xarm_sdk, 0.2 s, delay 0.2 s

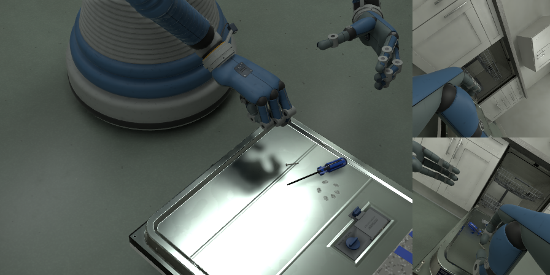R 630 -131 305, 35 5 -93, 93 3 35, 5, tips 30 53 176, 32 97 178, 11 70 119, -18 65 107. L 696 115 430, -3 -100 1, -99 3 -11, 154, tips 26 17 196, 37 -167 198, 7 -168 200, -22 -169 194. Camera 1274 -1078 1507, -46 49 -74, 73 69 0
right.set_servo_cartesian([629.8, -130.8, 305.3, 159.2, -2.4, 92.5])
right.set_gripper_position(27)
right.move_thumb(29.9, 52.9, 176.1)
right.move_index(32.5, 97.0, 178.2)
right.move_middle(11.0, 70.2, 119.3)
right.move_ring(-18.4, 64.7, 106.6)
left.set_servo_cartesian([696.4, 115.4, 430.1, -84.9, -83.4, 173.1])
left.set_gripper_position(850)
left.move_thumb(26.5, 17.3, 196.4)
left.move_index(37.1, -167.1, 198.5)
left.move_middle(7.0, -167.7, 199.6)
left.move_ring(-22.1, -168.6, 193.6)

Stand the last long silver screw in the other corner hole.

right.set_servo_cartesian([653.1, -167.7, 297.5, 165.1, -17.6, 78.6])
right.move_thumb(30.0, 52.8, 176.1)
right.move_index(32.4, 97.2, 178.2)
right.move_middle(10.9, 70.1, 119.3)
right.move_ring(-18.3, 64.8, 106.0)
left.set_servo_cartesian([696.2, 115.3, 429.8, -85.2, -83.4, 173.4])
